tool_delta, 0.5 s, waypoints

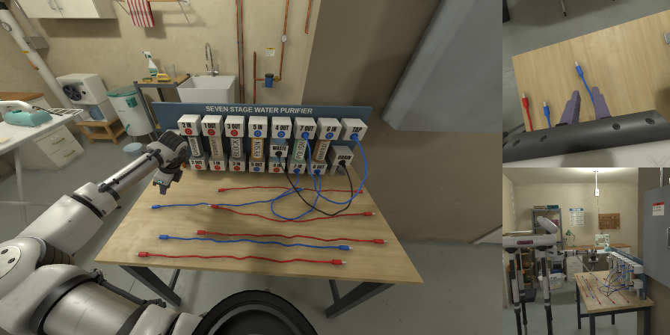R -330 478 437, -42 91 3, 9 0 100, 23. Base. Camera 588, 0 65 76, 100 0 0

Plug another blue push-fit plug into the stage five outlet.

R525485582509500479500
